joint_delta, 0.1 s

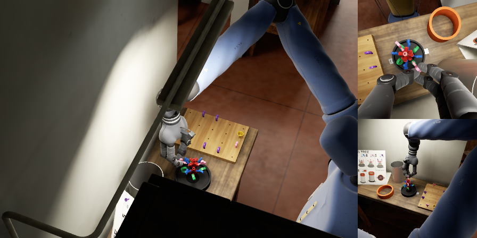R joints 131 18 -110 107 -66 47 103, 617 57 111, -21 9 -97, 20 98 5, 0, tips 0 -6 175, 15 10 178, -15 3 175. Torso joints 457. Camera 110 1013 1655, 30 -56 -78, -87 -49 2

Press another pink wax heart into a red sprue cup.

R499501500502500499501500t500522488i500474487m500487493
